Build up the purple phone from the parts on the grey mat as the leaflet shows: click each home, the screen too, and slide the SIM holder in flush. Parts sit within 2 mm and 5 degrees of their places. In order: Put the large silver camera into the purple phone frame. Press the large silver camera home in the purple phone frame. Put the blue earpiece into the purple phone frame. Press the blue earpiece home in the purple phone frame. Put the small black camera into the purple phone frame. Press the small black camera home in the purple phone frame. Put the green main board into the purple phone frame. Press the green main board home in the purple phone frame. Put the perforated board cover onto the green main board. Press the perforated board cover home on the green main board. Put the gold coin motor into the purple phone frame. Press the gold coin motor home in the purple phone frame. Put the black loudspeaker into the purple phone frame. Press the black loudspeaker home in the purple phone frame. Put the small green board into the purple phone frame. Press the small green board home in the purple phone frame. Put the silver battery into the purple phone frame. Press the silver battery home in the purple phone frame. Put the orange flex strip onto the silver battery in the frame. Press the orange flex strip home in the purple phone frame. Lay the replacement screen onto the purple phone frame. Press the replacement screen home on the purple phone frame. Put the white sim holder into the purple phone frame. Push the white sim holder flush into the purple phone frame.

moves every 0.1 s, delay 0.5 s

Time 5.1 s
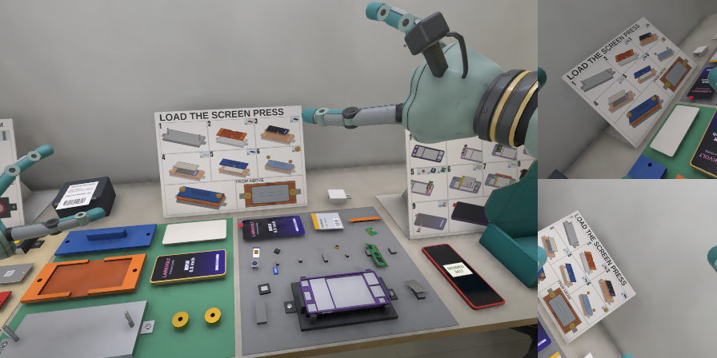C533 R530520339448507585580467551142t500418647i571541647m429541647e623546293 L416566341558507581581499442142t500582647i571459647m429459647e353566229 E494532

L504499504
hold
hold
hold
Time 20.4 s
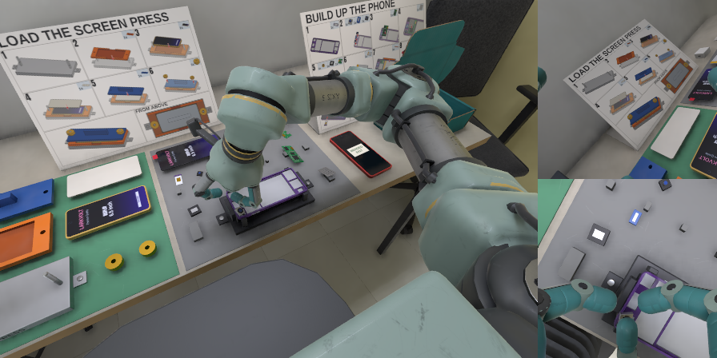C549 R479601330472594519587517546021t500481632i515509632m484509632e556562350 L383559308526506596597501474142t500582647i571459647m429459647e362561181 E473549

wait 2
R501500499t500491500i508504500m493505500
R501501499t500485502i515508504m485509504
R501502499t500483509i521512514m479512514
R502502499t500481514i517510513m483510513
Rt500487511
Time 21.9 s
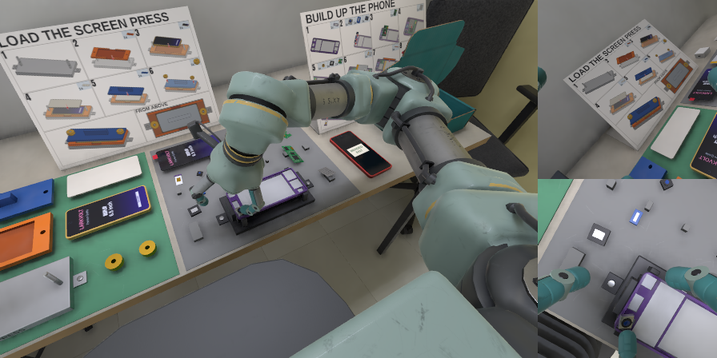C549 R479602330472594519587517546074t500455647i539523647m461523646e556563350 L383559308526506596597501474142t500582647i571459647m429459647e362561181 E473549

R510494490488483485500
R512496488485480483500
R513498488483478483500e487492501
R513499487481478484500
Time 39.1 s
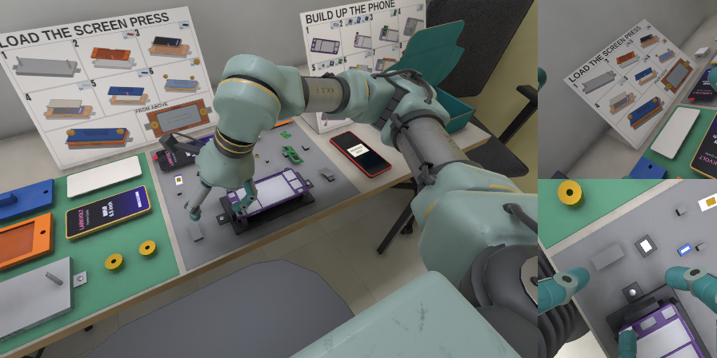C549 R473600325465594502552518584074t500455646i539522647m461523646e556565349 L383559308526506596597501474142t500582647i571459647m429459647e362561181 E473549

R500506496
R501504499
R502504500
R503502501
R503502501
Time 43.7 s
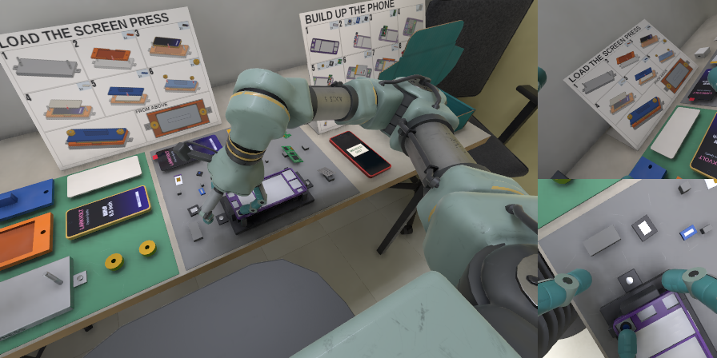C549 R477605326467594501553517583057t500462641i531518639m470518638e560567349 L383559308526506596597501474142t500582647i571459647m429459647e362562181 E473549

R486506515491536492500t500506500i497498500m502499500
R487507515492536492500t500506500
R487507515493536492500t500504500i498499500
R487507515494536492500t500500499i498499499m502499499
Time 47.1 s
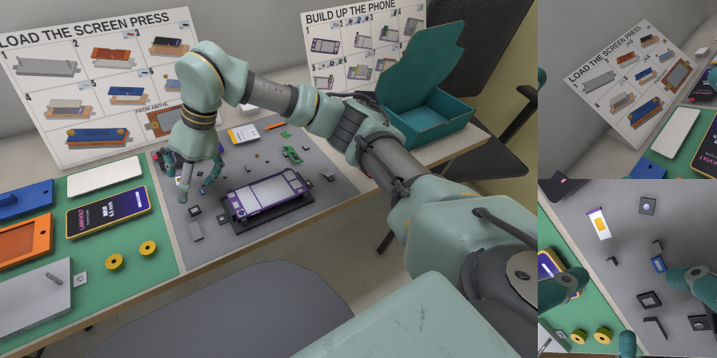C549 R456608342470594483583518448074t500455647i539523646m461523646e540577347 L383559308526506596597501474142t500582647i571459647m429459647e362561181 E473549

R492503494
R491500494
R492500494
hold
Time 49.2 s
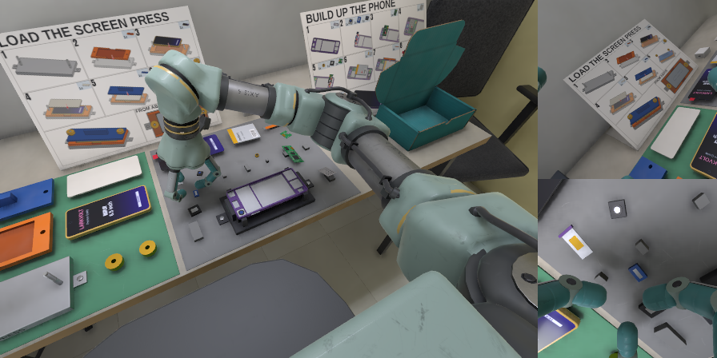C549 R456612342489599494564503424031t500474633i519511633m481511633e531571348 L383559308526506596597501474142t500582647i571459647m429459647e362561181 E473549

Rt500501499i498499499m502499499
Rt500505498i494497497m506497497
Rt500500502i504503503m496503503
hold
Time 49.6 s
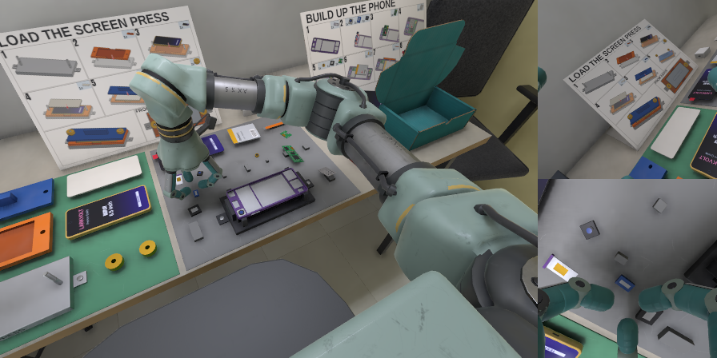C549 R458612343499600500550500413023t500479633i516509633m484509633e528565348 L383559307526506596597501474142t500582647i571459647m429459647e362561181 E473549

R501499499500501500500
R500500499i502501501m498501501
R500501500500502500500
R500502500500502500500
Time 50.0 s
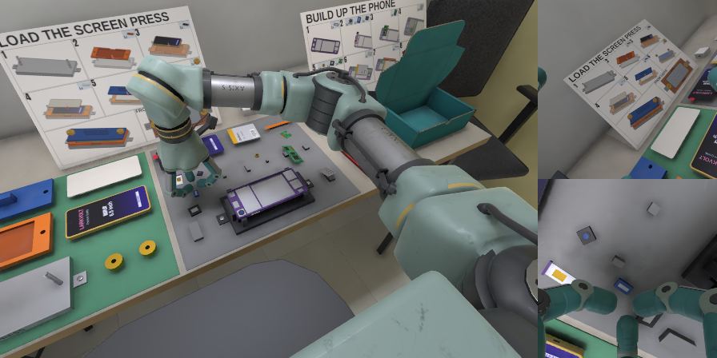C549 R459612343500600501549500413013t500483631i511507630m489507630e528564348 L383559307526506596597501474142t500582647i571459647m429459647e362561181 E473549

R501503500500503501500
R501503499
R501502499500503501500
R501502500
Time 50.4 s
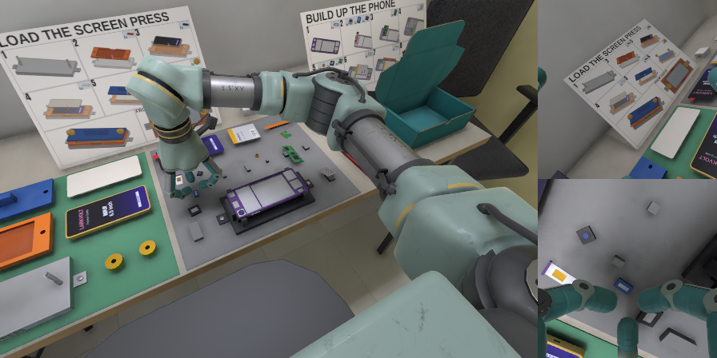C549 R458613343501600500548500412020t500482633i516509633m484509633e527564348 L383559307526506596597501474142t500582647i571459647m429459647e362561181 E473549

R500502500500503500500
R500503500
R500503499500502500500
R501503499500502500500
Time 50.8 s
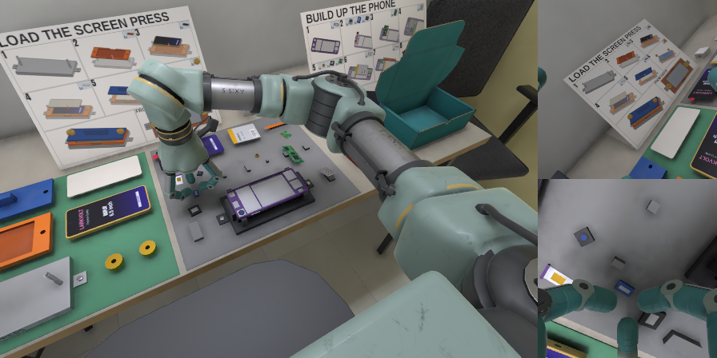C549 R458614343500600500546500411020t500482633i516509633m484509633e528566348 L383559307526506596597501474142t500582647i571459647m429459647e362561181 E473549

R501503499500503500500
R501503500500503500500
R500503500500503500500
R500503500
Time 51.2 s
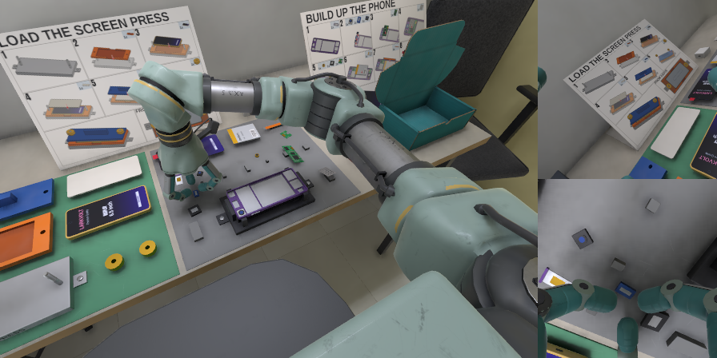C549 R458615343500600500543500410020t500482633i516509633m484509633e527567348 L383559307526506596597501474142t500582647i571459647m429459647e362561181 E473549

R500504500500502501500
R501505500500502501500
R501505500500503501500e500501500
R501506499e499499500
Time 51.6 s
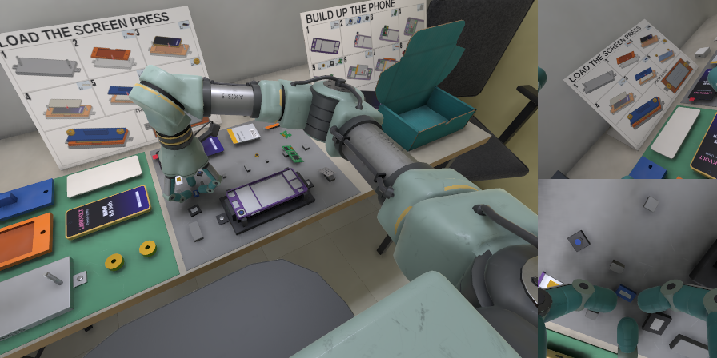C549 R458616343500600500540500408020t500482633i516509633m484509633e527568348 L383559307526506596597501474142t500582647i571459647m429459647e362561181 E473549

R501505499500502500500
hold
R501502500
hold
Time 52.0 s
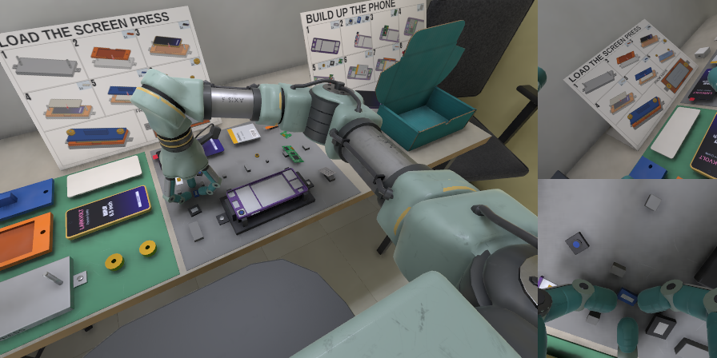C549 R457618343500600500538500408020t500482633i516509633m484509633e527569347 L383559307526506596597501474142t500582647i571459647m429459647e362561181 E473549

R501501500
R501501499
hold
R502501499
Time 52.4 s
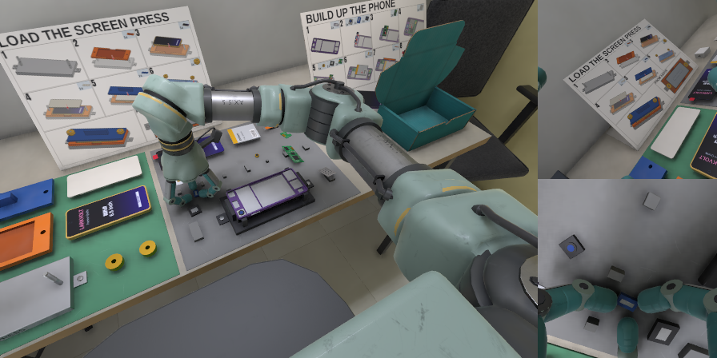C549 R457620343500600500536500407020t500482633i516509633m484509633e528569348 L383559307526506596597501474142t500582647i571459647m429459647e362561181 E473549

R501499500m499500500
Rt500499500
Ri501500500
hold
hold
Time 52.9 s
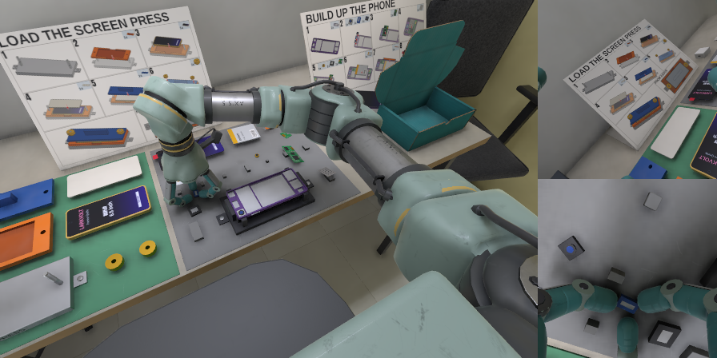C549 R457620343500600500536500407020t500482633i516509633m484509633e527569348 L383559308526506596597501474142t500582647i571459647m429459647e362561181 E473549

hold
R502499499t500505500i496498500m504498500
hold
Rt500505500i496498500m504498500
Rt500504500i496498500m504497500
Rt500504500i496498500m504497500
Rt500502500i499500500m501500500
Rt500501498i497499497m503499497
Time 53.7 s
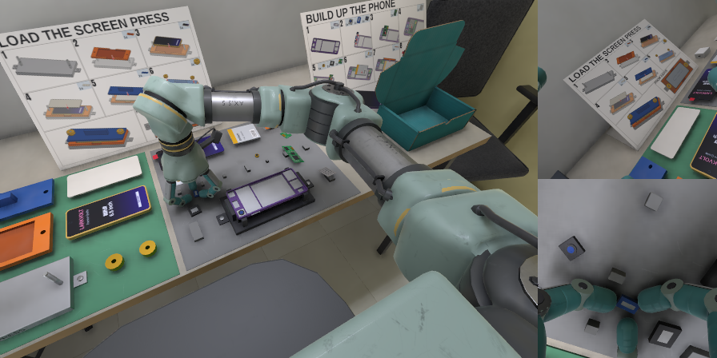C549 R457620343500600500536500407018t500484633i515508633m485508633e528569347 L383559308526506596597501474142t500582647i571459647m429459647e362561181 E473549

Rt500502497i495497495m505498495
Ri495497496
Rt500502499m504498498
Ri495498497
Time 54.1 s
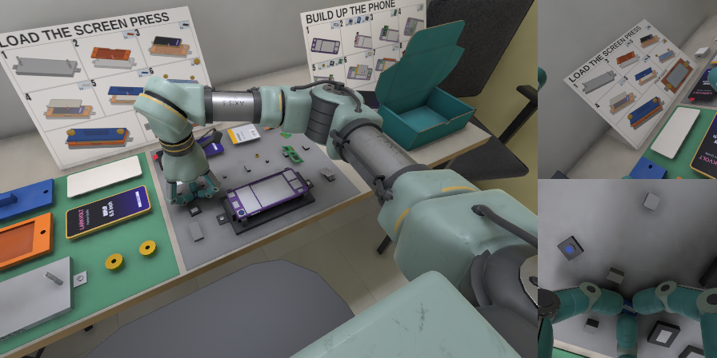C549 R457620343500600500536500407010t500488633i512507633m488506634e528569348 L383559308526506596597501474142t500582647i571459647m429459647e362561181 E473549

hold
hold
R503492498
R506484497
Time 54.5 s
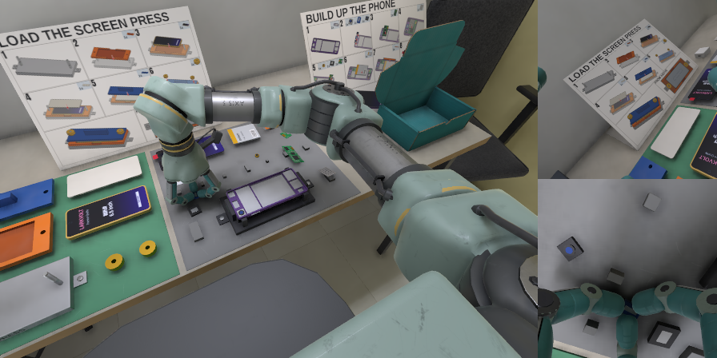C549 R457620343500600500536500407009t500488631i512506632m489506632e528569347 L383559308526506596597501474142t500582647i571459647m429459647e362561181 E473549

R515476493500499500500
R524471488500498500500m504499498
R537470482500496500500
R546472477500495500500
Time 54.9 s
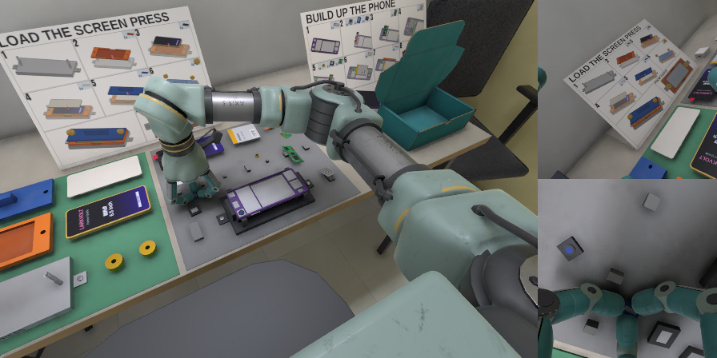C549 R457620343500600500536500407009t500488632i512506632m489506632e528569348 L383559308526506596597501474142t500582647i571459647m429459647e362561181 E473549

R550478475499494499500
R548485476499495499500t500501500
R539494481499496499500
R529501486
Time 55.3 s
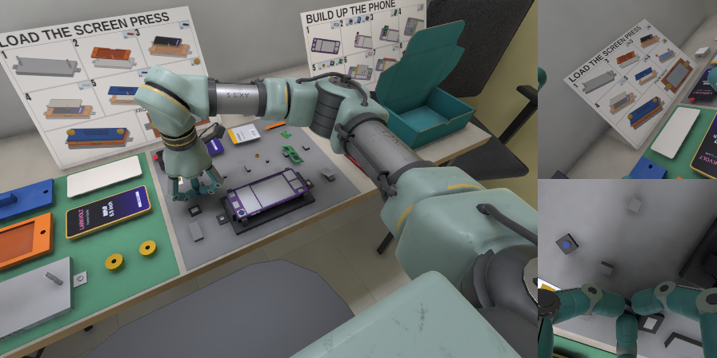C549 R462613341500600500538500407009t500489632i512506632m489506632e533564349 L383559307526506596597501474142t500582647i571459647m429459647e363561181 E473549

R518504491t500501499
R509503495500499500500i494499496
hold
Rm504500498
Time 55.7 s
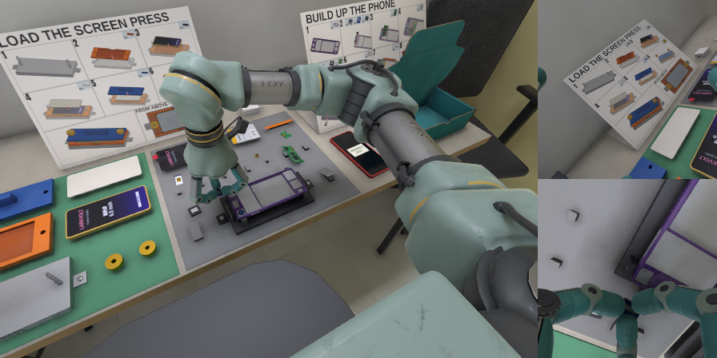C549 R477607333500600500543500410009t500489632i512506632m489506632e545561350 L383559308526506596597501474142t500582647i571459647m429459647e362561181 E473549

hold
Ri494498496
R502499500500500499500
R502499500501500499500m503500499
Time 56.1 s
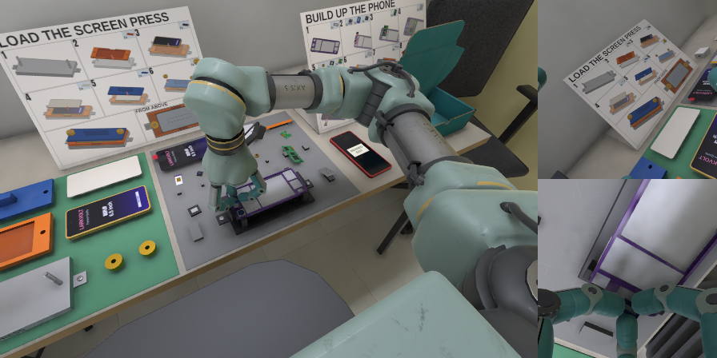C549 R482608330500600500544500410009t500489632i512506632m489506632e548562350 L383559308526506596597501474142t500582647i571459647m429459647e362561181 E473549

R501498499502500498500
R501499499502500498500
R500499499503499498500
R500499500503499498500
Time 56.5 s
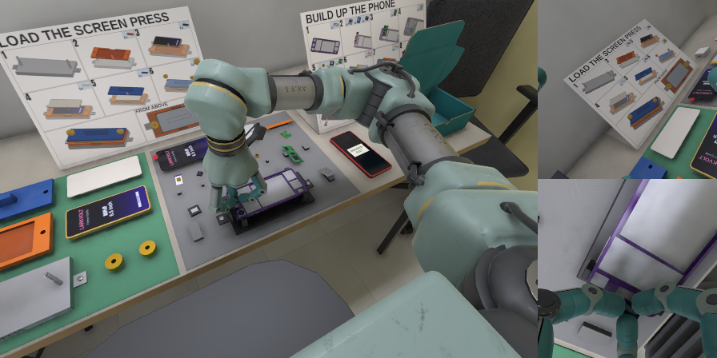C549 R482608330500600500545500411008t500489632i512506632m490506631e548562350 L383559308526506596597501474142t500582647i571459647m429459647e362561181 E473549

R500498500503499498500
R501498499503500498500
R501499499503500498500
R501499499503500498500
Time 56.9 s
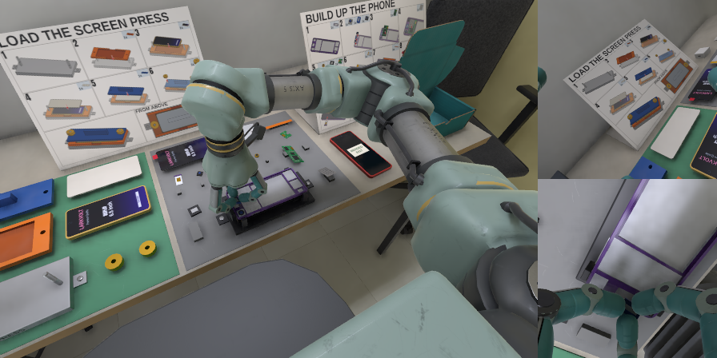C549 R483608330502600502545500411008t500489632i512506632m490506631e547561350 L383559308526506596597501474142t500582647i571459647m429459647e362561181 E473549

R501499500502500498500
R501499500502500498500
R501499500503500498500
R501499499503499498500i493498495
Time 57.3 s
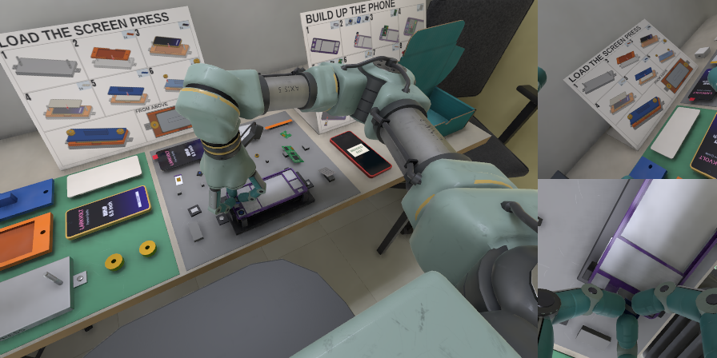C549 R482608331505600505546502411008t500489632i512506632m490506631e545559351 L383559308526506596597501474142t500582647i571459647m429459647e362561181 E473549

R501499499503499498500m503500500
R501499499503499498500
R501499499503500498500
R501499499503500498500
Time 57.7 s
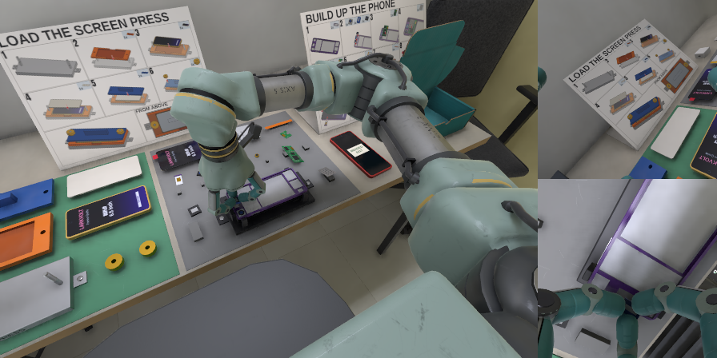C549 R483608331507599508546504411008t500489632i512506632m490506631e543558351 L383559308526506596597501474142t500582647i571459647m429459647e362561181 E473549

R501499499502500498500m503500499
R501499500502500497500e493491500
R501499500502500497500e493489500
R501499500503500498500
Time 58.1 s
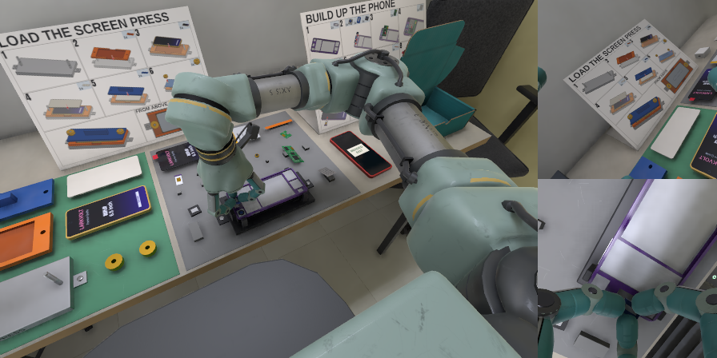C549 R483608331509599511547506412008t500489632i512506632m489506632e541557351 L383559308526506596597501474142t500582647i571459647m429459647e362561181 E473549

R501499500503499498500i494497495
R501499499503499498500
R501499499503499498500
R500499499503500498500
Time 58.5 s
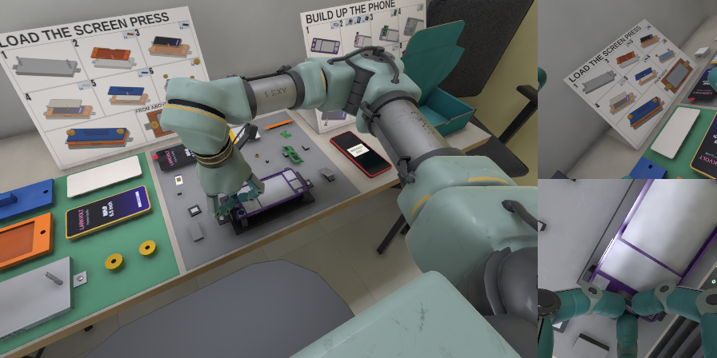C549 R483608331512598514547506412008t500489632i512506632m489506632e539554351 L383559308526506596597501474142t500582647i571459647m429459647e362561181 E473549

R501499500503500498500
R501499500503500498500
R501499500502500498500e494490499
R500499499502499498500
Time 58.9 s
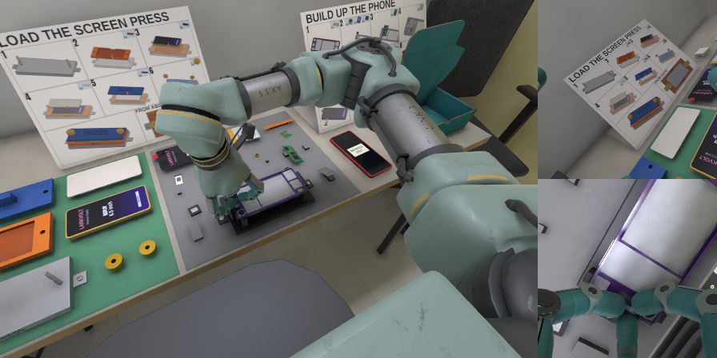C549 R483608331515597517548508412008t500489632i512506632m490506632e537552351 L383559308526506596597501474142t500582647i571459647m429459647e362561181 E473549

R500499499503499498500t501500500
R500499499503500498500
R501499500503500498500
R501499500503500498500i493498495
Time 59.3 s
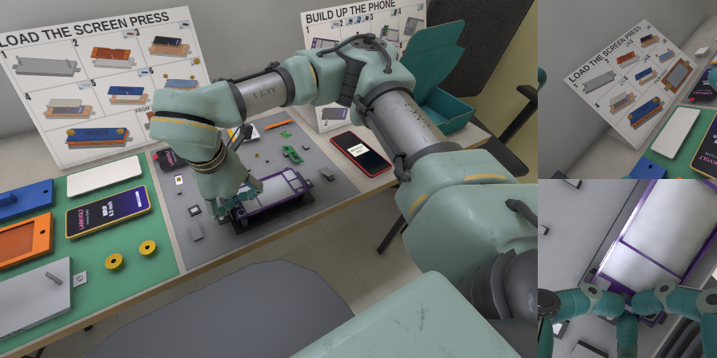C549 R483608331517596520548510413008t500489632i512506632m490506632e535550350 L383559308526506596597501474142t500582647i571459647m429459647e362561181 E473549

R501499500503499498500
R501500500503500497500
R501501500
R500503501
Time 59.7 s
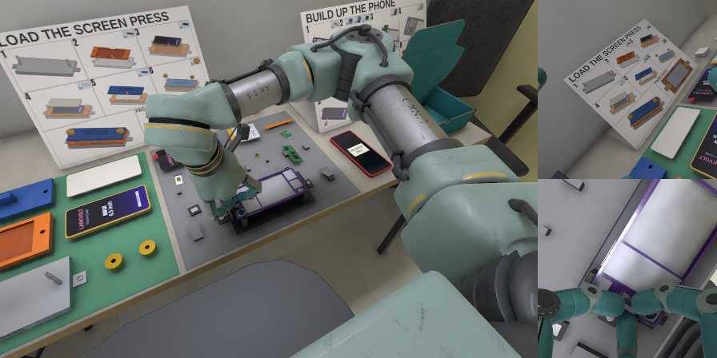C549 R482608331519595523549511413009t500489632i512506632m490506632e533547350 L383559308526506596597501474142t500582647i571459647m429459647e362561181 E473549

R500504501
hold
R501501500500499500500
hold
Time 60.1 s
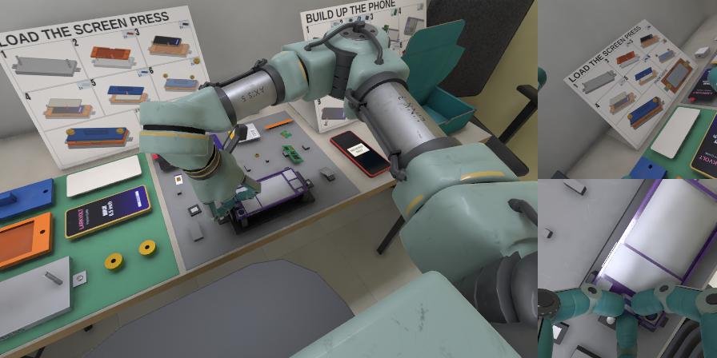C549 R482608331522594526549513414009t500489632i512506632m489506632e530546350 L383559308526506596597501474142t500582647i571459647m429459647e362561181 E473549

hold
hold
Ri497499498m501500500
Ri499500500m501500500
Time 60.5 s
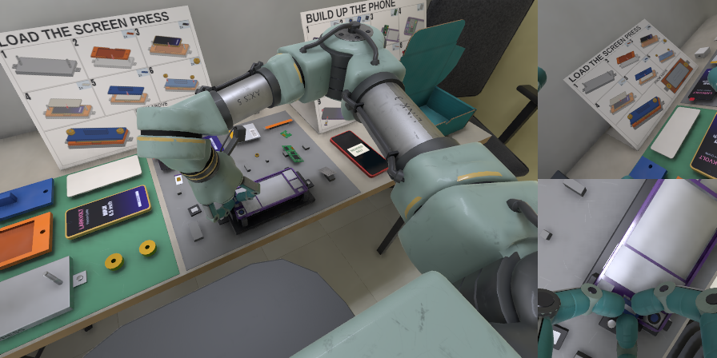C549 R482609332523594526549512414009t500489632i512506632m489506632e530547350 L383559308526506596597501474142t500582647i571459647m429459647e362561181 E473549

Rt500498500i501501500m499501500
Rt500497500i503502500m497502500
Rt500495500i504502499m496502500
Ri503502500m497502500
